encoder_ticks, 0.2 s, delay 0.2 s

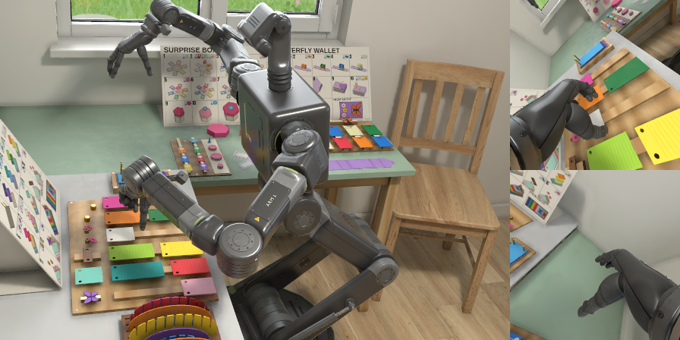R joints 100 99 -59 122 -88 84 -156, 368 -429 255, 0 0 -100, 100 0 0, 96, tips 15 -12 123, 21 106 124, 4 106 125, -13 107 122, -28 104 102. L joints 72 43 -62 108 95 -73 -36, 432 83 65, 0 -1 -100, 7 100 -1, 63, tips 15 -8 125, 24 -86 126, 6 -86 125, -10 -40 66, -22 -39 59. Torso joints 193. Base. Camera 711 1493 1060, -33 -80 -50, -94 33 10
3187,3173,1376,3436,1050,3002,279,96,15,-12,123,21,106,124,4,106,125,-13,107,122,-28,104,102,2863,2532,1341,3278,3131,1221,1641,63,15,-8,125,24,-86,126,6,-86,125,-10,-40,66,-22,-39,59,193,0,0,2048

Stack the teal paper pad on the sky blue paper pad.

3189,3172,1381,3434,1052,3007,278,96,15,-12,123,21,106,124,4,106,125,-13,107,122,-28,104,102,2840,2656,1372,3214,3229,1187,1457,63,15,-8,125,23,-86,125,6,-86,125,-10,-41,65,-21,-39,59,191,0,0,2048
